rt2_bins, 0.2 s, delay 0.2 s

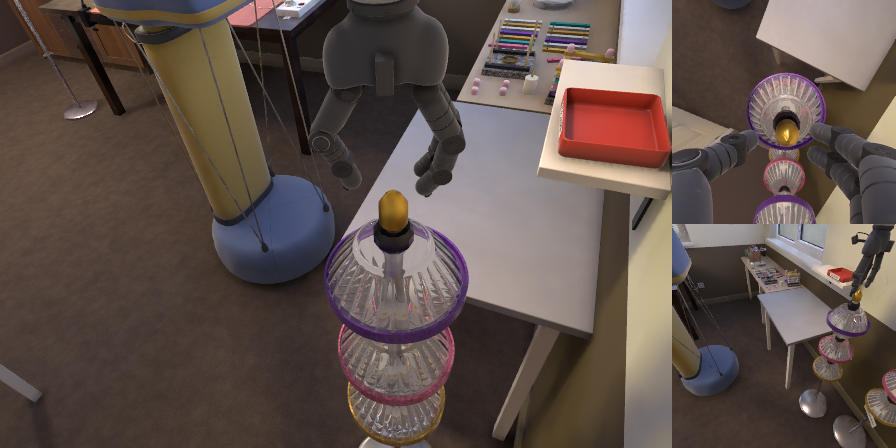R 910 -631 1186, 1 -1 -100, 89 45 1, 59, tips 0 -42 177, 15 40 178, -15 40 178. Base. Camera 1082 -972 1500, -42 56 -71, 85 51 -10

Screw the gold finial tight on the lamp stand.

0 99 140 130 128 128 128 155 128 128 128 128 128 128 128 128 128 128 128 128
